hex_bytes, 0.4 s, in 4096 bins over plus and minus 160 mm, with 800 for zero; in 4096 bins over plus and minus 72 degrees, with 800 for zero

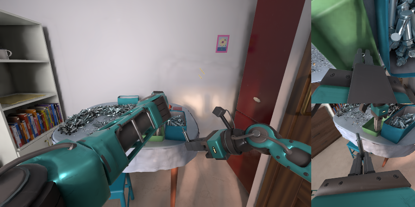R 123 273 391, -62 50 61, 70 0 71, 10. L 7 373 651, -2 100 1, 84 2 -54, 10. Camera 401, 0 30 96, 100 0 0

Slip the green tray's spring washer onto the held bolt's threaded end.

800800800800800800EC87808A64357BA7FE81EE52
